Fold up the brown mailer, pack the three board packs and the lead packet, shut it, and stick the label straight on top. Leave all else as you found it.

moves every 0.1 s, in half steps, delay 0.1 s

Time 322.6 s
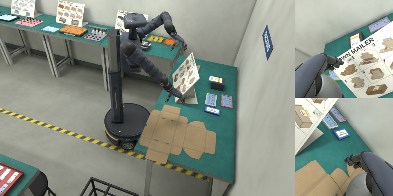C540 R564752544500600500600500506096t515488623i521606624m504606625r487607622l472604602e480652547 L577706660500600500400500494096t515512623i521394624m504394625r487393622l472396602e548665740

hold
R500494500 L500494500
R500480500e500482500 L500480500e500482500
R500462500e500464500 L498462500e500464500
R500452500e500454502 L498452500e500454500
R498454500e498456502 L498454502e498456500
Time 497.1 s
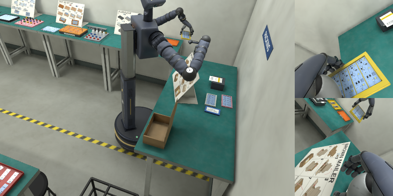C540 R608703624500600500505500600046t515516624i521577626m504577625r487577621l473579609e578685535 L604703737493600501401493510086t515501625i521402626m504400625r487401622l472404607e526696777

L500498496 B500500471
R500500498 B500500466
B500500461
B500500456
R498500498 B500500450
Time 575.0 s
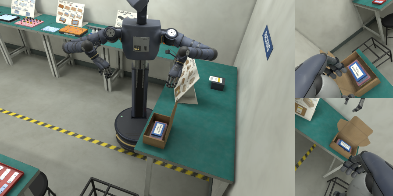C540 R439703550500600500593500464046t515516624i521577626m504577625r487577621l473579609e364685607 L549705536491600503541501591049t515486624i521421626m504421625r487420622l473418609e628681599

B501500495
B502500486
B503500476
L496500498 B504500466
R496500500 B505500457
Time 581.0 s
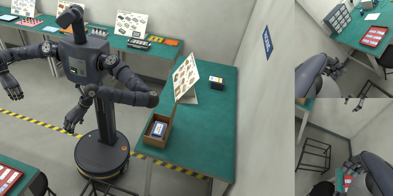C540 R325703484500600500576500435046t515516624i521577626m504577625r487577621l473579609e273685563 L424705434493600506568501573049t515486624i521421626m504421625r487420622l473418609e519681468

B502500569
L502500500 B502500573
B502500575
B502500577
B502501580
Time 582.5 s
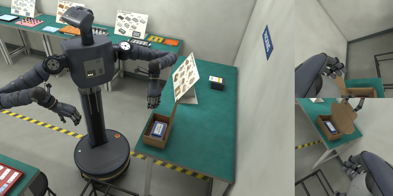C540 R418704441500600500598500521046t515516624i521577626m504577625r487577621l473579609e324686447 L518705489491600498483501599049t515486624i521421626m504421625r487420622l473418609e549681585

B501501576
B502501574
B502501570
B501501566
B501501562
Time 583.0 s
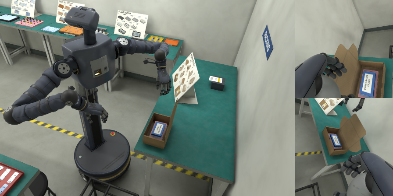C540 R447703445500600500590500545046t515516624i521577626m504577625r487577621l473579609e351686430 L532705517491600495459501591049t515486624i521421626m504421625r487420622l473418609e539681615

B501501558
R498498500 B501501554
B500501549
R498500498 B500501543
L498500498 B501501537
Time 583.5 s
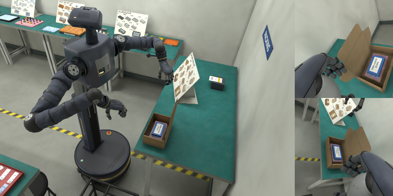C540 R471703455500600500578500563046t515516624i521577626m504577625r487577621l473579609e384685418 L538705543493600494440501580049t515486624i521421626m504421625r487420622l473418609e521681643

B501501532
B500501526
B500501520
B500501515
R498500500 L498498498 B500501508
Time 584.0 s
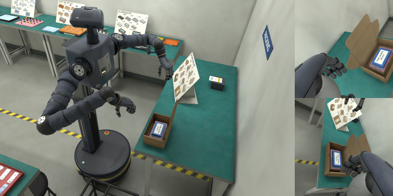C540 R480703460500600500571500570046t515516624i521577626m504577625r487577621l473579609e397685415 L539705555493600493433501574049t515486624i521421626m504421625r487420622l473418609e513681652

R498500498
L500500498
hold
hold
hold
R500502500 L500502500 B500500500
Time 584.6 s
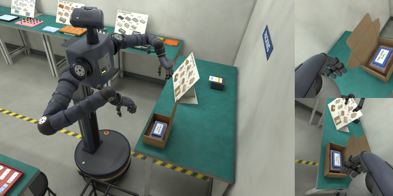C540 R480703460500600500571500570046t515516624i521577626m504577625r487577621l473579609e397685415 L539705555493600493433501574049t515486624i521421626m504421625r487420622l473418609e513682652

R500512500e500512500 L500512500e500512500
R500526500e500528500 L500526500e500526500
R500538500e500538500 L500538500e500538500
R500548500e496540500 L500548500e498544502
R500552500e496542500 L500552500e498546502
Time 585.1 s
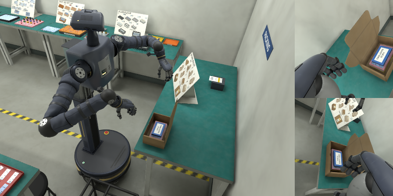C540 R480710460500600500571500570046t515516624i521577626m504577625r487577621l473579609e396692415 L539712555493600493433501574049t515486624i521421626m504421625r487420622l473418609e513689653

R500548500e498546500 L500548500e498546502
R500542500e500544500 L500542500e500542500
R500540502e500542500 L500540500e500542500
R500538500e500540500 L500538500e500540500
R500538500e500540500 L500538500e500538500
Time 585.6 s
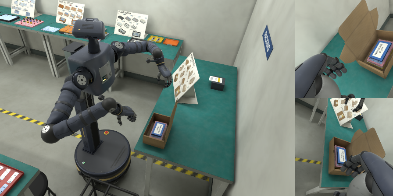C540 R480723460500600500571500570046t515516624i521577626m504577625r487577621l473579609e396704415 L539724555493600493433501574049t515486624i521421626m504421625r487420622l473418609e512701653

R500538500e500538500 L500536500e500538500
R500536500e500538500 L500536500e500536500
R500528500e504536498 L500530500e502534500
R500514502e506528498 L500516500e504524498
hold
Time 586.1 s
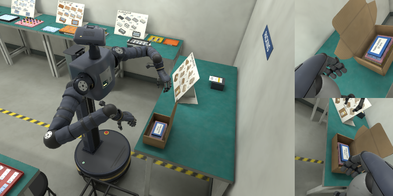C540 R480732460500600500571500570046t515516624i521577626m504577625r487577621l473579609e397714415 L539734555493600493433501574049t515486624i521421626m504421625r487420622l473418609e513710652

R498500500
hold
hold
R536500488514506500500 L534496478484502502500
R570498477530510502500i500501500m500501500r500501500l500501500 L568494457470504504500
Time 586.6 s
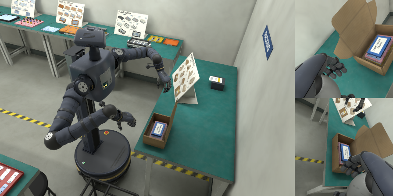C540 R480732460500600500571500570046t515516624i521577626m504577625r487577621l473579609e397713415 L539733555493600493433501574049t515486624i521421626m504421625r487420622l473418609e513710652

R580500473536512502500 L585496451464506506500
R574500475536512500500 L582494453462508506500
R564498479534510498500 L570492459462508504500
R558498481534508498500t500499500i500501500r500501500l500501500 L562492465462508504500
R556500481534508496500 L552496475462510504500
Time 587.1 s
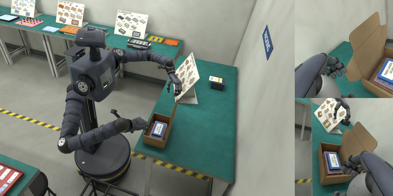C540 R500731455501594533578479559047t515516624i521578626m504578625r487578621l473580609e413726419 L560731541487591460438524574049t515486624i521421626m504421625r487420622l473418609e516719645

R558502481534508494500 L540498482464510504500
R556502481532506494500 L526500490464510504500
R554500483532504494500m500501500 L514502496464512504500
R554500483532504492500 L508504502464514504500
R556502483532504490500 L506504502464516504500
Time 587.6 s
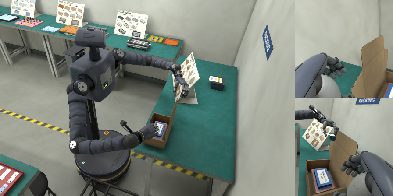C540 R516731451507579561579459544048t514515624i521579625m504579625r487579621l473581609e425734424 L567730536478572434444546569049t515486624i521421626m504421625r487420622l473418609e513731640

R556502483530502490500 L504504502466518504500
R554502485530500490500 L504504500468520502500
R552502485528500488500 L504504500468522502500
R550502485528500486500 L506504498468520502500
R548502484526498486500 L504502498480512500500
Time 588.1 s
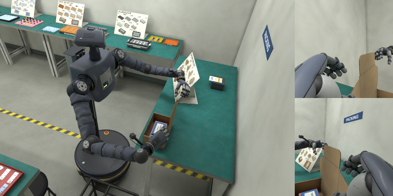C540 R531730447514557581575440529049t514515624i521579625m504579625r487579621l473581609e441737432 L568730536463548420455566560049t515486624i521421626m504421625r487420622l473418609e512743628

R542502488524496486500
R524502496514498492500
R506500500
hold
R498500498500500500500
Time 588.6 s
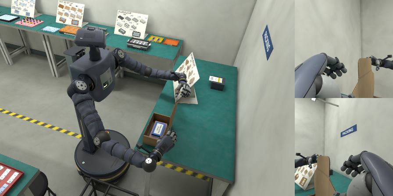C540 R539730445516543589569431521049t514515624i521579625m504579625r487579621l473581609e450735436 L569730536461543419457569558049t515486624i521421626m504421625r487420622l473418609e512744626

hold
hold
hold
hold
R514500540 L486500458
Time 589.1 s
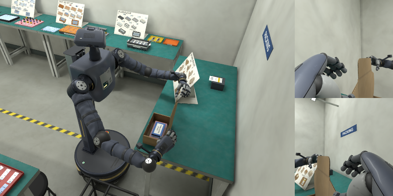C540 R539730445516543589569431521049t514515624i521579625m504579625r487579621l473581609e450735436 L569730536461543419457569558049t515486624i521421626m504421625r487420622l473418609e512744626

R529500580e498530520 L475500416500502502500e508508464
R537500598e502532526 L469502398e510508454
R535500594e506528528 L471500402e508508452
R527500582498502496500e508524528 L473498416500500496500e504508456
R519500566496502490500e506518524 L477498436498498488500e502506464
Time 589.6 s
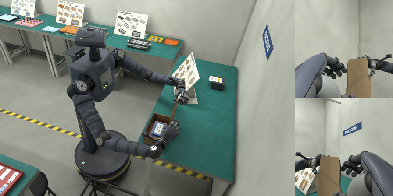C540 R547730468517544588569431522049t514515624i521579625m504579625r487579621l473581609e451742443 L561730512459543420458569559049t515486624i521421626m504421625r487420622l473418609e515746615

R508498538490500480500 L482498466496498478500
R498500514484500474500 L490500492496500468500
R492498502482502470500 L494500502496500464500
R490498500482500468500 L492500504496500464500
R488500502480500468500 L488500506496500464500
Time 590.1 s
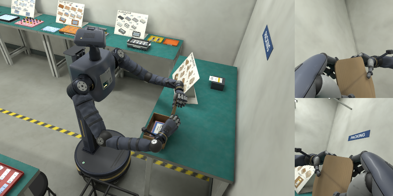C540 R547730473529550582551420531049t515515624i521579625m504579625r487579621l473581609e451745445 L559730508473550418479580556049t515486624i521421626m504421625r487420622l473418609e514748612

R486500504480500470500 L486500506494500464500
R480500506482500470500t500499500 L480500508494500466500
R476500506482500470500t499499500 L478500510496500464500
R476502506480500470500 L476502510496500464500
R476502508480500468500t497499500 L476500510496500464500t498500500
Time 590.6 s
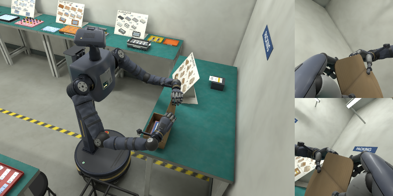C540 R543730474542553573529415545049t517515625i521579625m504579625r487579621l473581609e447748446 L555730510489553416504585553050t517486624i521421626m504421625r487420622l473418609e511751613

R478502506482500468500 L478502508496500464500e488508514
R480502504482498470500t495500500 L482504508496500464500t497500500e490508512
R484504504480498470500 L484504506494500464500t496499500e488510508
R486506502480500468500t494500499i500501500 L486504506494500464500
R486506502480500468500t493499499 L486506506496502464500t495500500
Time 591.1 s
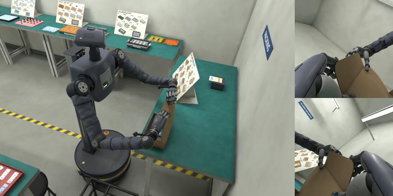C540 R538731476559550564502420560049t519516625i520580625m504579625r487579621l473581609e441753447 L550731512509549413534580549049t518485625i520421626m504421625r487420622l473418609e506754617

R486504504482500470500t492498499e486508500 L486506504496502466500t494500500
R492502502488500482500t492498499 L492502504498500478500i502500500
Rt492499500i502499500 L498500502t492501499i502500499
Rt492499500
L502500500500502498500t491502499
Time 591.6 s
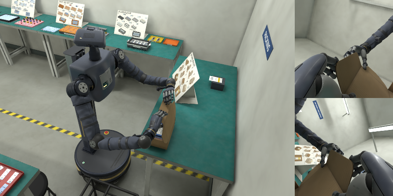C540 R536732476566546559492426567049t516515624i520580625m504579625r487579621l473581609e439754447 L548732512516546413546574548049t518485624i521420625m504421625r487420622l473418609e504756618

Rt492498499
Li501501500
Lt491502500
Rt492498500 Li501501501
R498500500498498496500 L500500502500500496500
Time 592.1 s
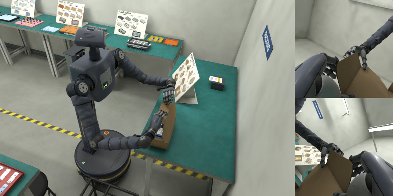C540 R536732476566546559492426567049t515515624i521579625m504579625r487579621l473581609e439754447 L548732512516546413547574548049t516485625i521420625m504421625r487420622l473418609e504756617

R496506498492498484500 L496506500498498484500t491502499
R496512496484496474500 L494512500496498470500i502501500
R496516496480496468500 L492516498496498462500t492502499
R496516496480498468500i502499499 L492518498496500462500
R498520496480500468500 L496522500496500464500
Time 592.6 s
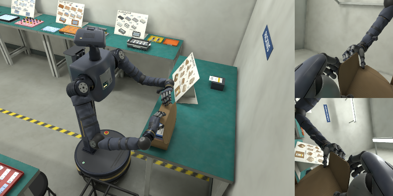C540 R536735475574538556475438575047t513517624i522579625m504579625r487579621l473581609e439756449 L547734512528538412563562547048t511485624i521422625m504421625r487420622l473418609e501758617

R504526496482500472500t495496500 L502528498498500468500t497503500
R514544494494498490500t497495500i500498500 L512544494500502488500i501500500
R524550488504498510500t499494500 L522550494502502510500t501504500
R516512480506500516500t500494500 L522514506504500516500t502503500
R498468470506500514500t500494500 L516468522504500516500t504500500i500501500
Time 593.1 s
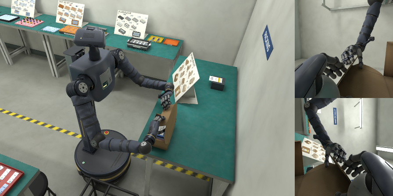C540 R538742473576535555471443577049t511515624i522580625m504579625r487579621l473581609e440757451 L550742512531535412568557546052t509488624i522420625m504421625r487420622l473418609e499761615

R490458466510500518500t502498500 L514456534502500522500t505498501e522476528
R492470466514500524500t504502500i499497500 L516470534504500528500
R498480464516500528500t504503500i499497501 L520480530504500532500
R500482458516500526500 L524482532504500532500t501499500i499502500
R493486444512500520500e500472470 L525486550502500524500
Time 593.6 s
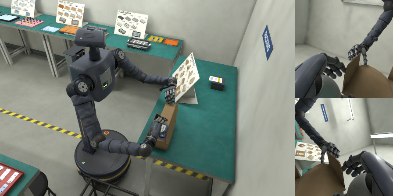C540 R537734463567544560486429569050t515514624i521578626m504579625r487579621l473581609e442750444 L555734521520545413550571549050t515486625i522420626m504421625r487420622l473418609e504755621

R483490428508500514500i500499500 L527490568502500516500
R477494418506500510500i500501500 L531496582502500512500
R477496418504500508500 L531496580500500508500i500499500
R487498448i500502499 L519498550500500504500
L506500516
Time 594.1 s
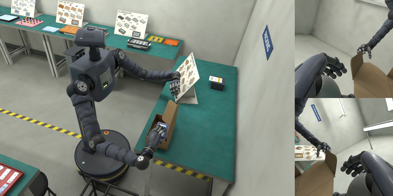C540 R532732444563547562493424565049t515514624i521578626m504579625r487579621l473581609e442742437 L562732540516547413543576549049t515486625i521421626m504421625r487420622l473418609e504751629

R500500500500500500500i500501500
R500500500
hold
R500500500500502502500 L502500498500500502500
R504502498506508512500 L506500498502494514500
R508502494512514524500t500501500i500499500 L510502498506486526500t500499500i500501500r500501500l500501500e496492520
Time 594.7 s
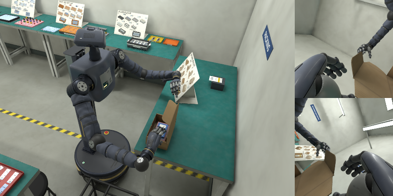C540 R532733443562548562495424564050t515514624i521579626m504579625r487579621l473581609e442743437 L563732540515548413541577549050t515486625i521421626m504421625r487420622l473418609e504751629

R508500494514518528500 L512502500506482530500
R508500496514518528500 L514502500506482530500
R510502494514518528500 L514502498506482530500
R510502492512520528500t500501500i500499500r500499500l500499500 L514500498506482532500t500499500i500501500
R510502492512520528500m500499500 L514502498506482532500m500501500
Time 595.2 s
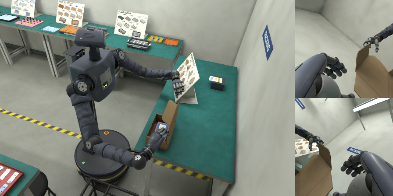C540 R534733442559556559523419554049t515515624i521578626m504579625r487579621l473581609e438744436 L566733540514556418513581557048t515485625i521422626m504421625r487421622l473419609e503749634

R510502494514518528500m500500501e478496488 L514500498506482530500r500501500l500501500
R510502494514518528500t500501500m500499500 L514500498506482530500
R510502494514518528500i500499500r500499500l500499500 L514502498506482530500t500499500i500501500r500501500l500501500
R508504496514518528500t500505500i500497500m500498500 L512504498506482530500m500501500e510468526
R508506498512520528500t500500501i500499500m501500500r500499500l500499500 L508506498506482530500r500501500l500501500
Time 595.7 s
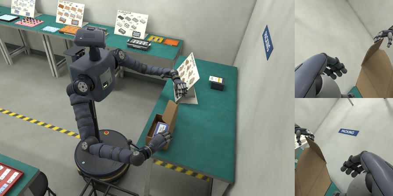C540 R537734440552564556553424538047t515516624i521577626m504578625r487578621l473580609e433743433 L570734539509564423479576561047t515484625i521423626m504422625r487422622l472420609e504744639

R506506500512520526500t500505500i500497500m500498500 L504506496508482530500t500494499i500503499m500502499l500501500
R504508502512520526500t500501500i500499500m500499500r500498500l500499500 L502510494508480530500t500498500i500502500m500502500r500502500l500502500
R504510504512520528500t500500499i500500499m500498500l500499500 L502510494508480530500t500495499i500503500
R506510504512520528500t500499500i500500499m500498500l500498500 L500510494506480530500t500501500i500499500m500499500r500502500l500502500
R506508504512518528500i501500500 L500510496506480528500i501500500m500501500
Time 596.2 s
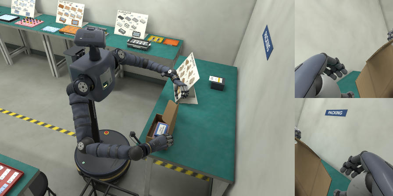C540 R538737440544571555577438518041t515519624i521574625m504576625r487576621l473579609e428741430 L571737538503570429448562559040t515480624i521426625m504424625r487424622l472422609e507733646

R506508502512518528500i500501501m499500500r500499500l500498500 L500510496508480530500t500501500i501500500m499500500r500502500
R506510502512520526500t500506499i500498500m500499499 L502508494508480530500t500495500i500503500m500501500l500501500
R504512504512520528500t500502500m500498500r500498500 L502510494508480530500t500499500i499502500m500502500l500502500
R504510504512520528500t500506499i500497499l500499500 L502512494508480530500t500494500i499503500
R506510502512520528500t500500501i500499500r500498500l500498500 L502510494508478530500t500501500i500501500m500503500r500501500
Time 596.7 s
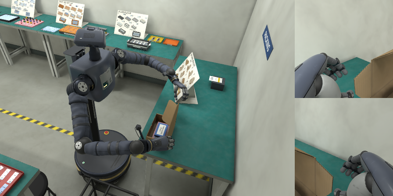C540 R540740441534575556593463494036t515522624i521573625m504573625r487574621l473576609e426736426 L571740537495575434421538549036t515478624i521427625m504426625r487426622l472424609e511727646

R506510504512520528500t500504500i500498500 L502510494506478530500t500497500i500502500m500501500l500501500
R506510504512520528500t500499500i500499501m500498500r500498500 L502510494506480530500t500501500i500499500r500502500l500501500e514498482
R506510502512520528500t500499500r500499500 L502510496508480530500t500501500i500500501m500501500l500501500
R504510502512518526500m500499500 L500510496508482528500i500499500
R502506502506510516500 L500506496504488516500i500501500
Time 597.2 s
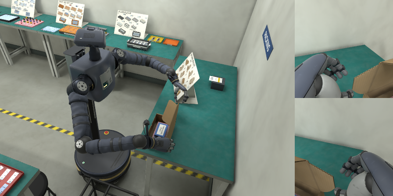C540 R541743442525577559596490474033t515523624i521571626m504571625r487572621l473575609e429732424 L571743535486576437406510534034t515477624i521428626m504428625r487428622l472426609e515727641

L500502498502496506500
R500500500500500500500
hold
R502502506t500504500i500496500m500496500r500496500l500497500e498496498 L498502496t500497500i500504500m500504500r500504500l500504500
R510514532t500507499i500495499m500498500l500495500 L490514472t500496500i500503500m500501500
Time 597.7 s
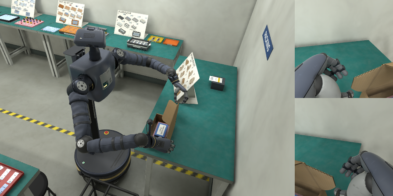C540 R541744442523577560595495471034t515523624i521571626m504571625r487572621l473575609e430731424 L571744535484576438405505531034t515478624i521429626m504428625r487428622l472426609e515728640

R517526558500502500500t500503500i500496500m500497500r500498500l500498500 L483528444t501488497i500507498m500503499r500506500l500506500
R521532570t500503500i500495500m500495500r500496500l500495500 L481532434500498500500t500496500i500505500m500504500r500505500l500505500
R521526562t500502500r500496500 L483526440
R512514538t500505499i500497499m500499499r500496500l500496500 L488514464t499501502m500504501
R502504512t501515496i500492498m500497499 L494504488t500497499i500503499m500501500
